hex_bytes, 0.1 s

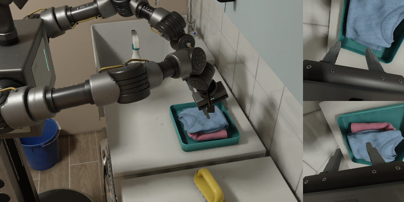R 214 860 1062, 34 91 24, -91 38 -18, 61. L 175 854 1198, 38 92 -11, -92 36 -18, 61. Base. Camera 995, -2 61 80, 100 3 0

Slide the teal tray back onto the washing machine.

80982F7997C080E8115777EB8347847BF7F68085A7800800800
